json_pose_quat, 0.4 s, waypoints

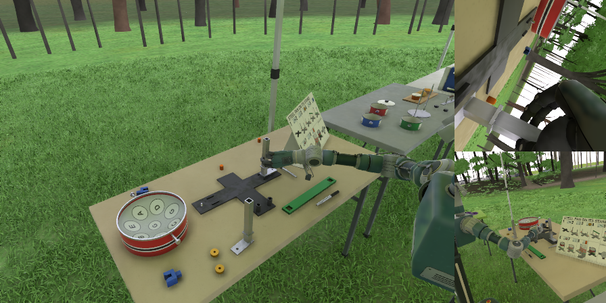R 688 -314 115, 90 -34 -27, 36 93 -1, 17, tips 15 28 125, 24 61 125, 6 61 125, -10 43 56, -22 42 51. Base. Camera 246 694 822, 47 -71 -52, -84 -54 -1
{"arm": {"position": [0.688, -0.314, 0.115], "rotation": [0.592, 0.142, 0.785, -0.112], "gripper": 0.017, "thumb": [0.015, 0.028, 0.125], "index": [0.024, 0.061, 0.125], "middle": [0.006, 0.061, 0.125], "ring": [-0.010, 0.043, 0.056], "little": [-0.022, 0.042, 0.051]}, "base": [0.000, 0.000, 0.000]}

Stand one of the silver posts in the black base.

{"arm": {"position": [0.688, -0.313, 0.103], "gripper": 0.002, "thumb": [0.015, 0.041, 0.121], "index": [0.023, 0.056, 0.123], "middle": [0.005, 0.054, 0.123], "ring": [-0.010, 0.042, 0.056], "little": [-0.021, 0.041, 0.052]}}
